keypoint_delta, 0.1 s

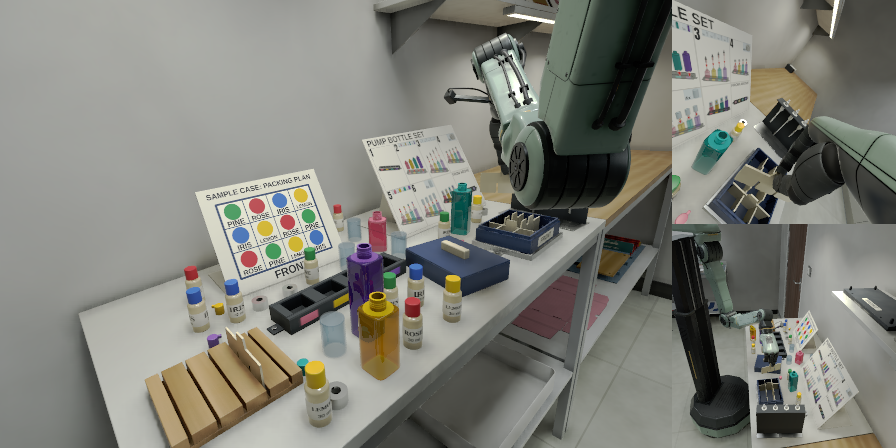R 388 174 826, 8 100 1, 69 -6 72, 0, tips 20 47 148, 23 64 150, 8 54 76, -13 52 67. Base. Camera 378, -2 33 94, 100 7 0

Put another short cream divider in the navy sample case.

R530519516500501497511499498t502509497i501491497m500500500r500500500 B500500500
